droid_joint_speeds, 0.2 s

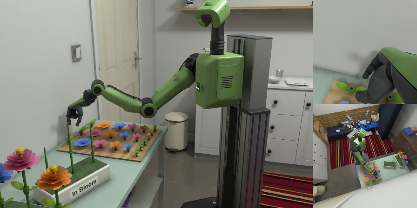R joints 44 10 79 -82 44, 725 -245 119, 24 28 -93, 75 -66 -1, 19, tips 15 22 124, 15 68 126, 6 44 74, -10 40 67. Torso joints 595. Base. Camera 702 1162 643, -27 -91 -30, -96 29 -1

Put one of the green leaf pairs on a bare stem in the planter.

[0.01, -0.01, -0.35, 0.36, 0.01, 0.91, 0.001, 0.036, 0.000, 0.001, 0.002, 0.000, 0.000, -0.001, 0.005, 0.000, 0.000, -0.005, 0.000, 0.000, 0.000, 0.00]
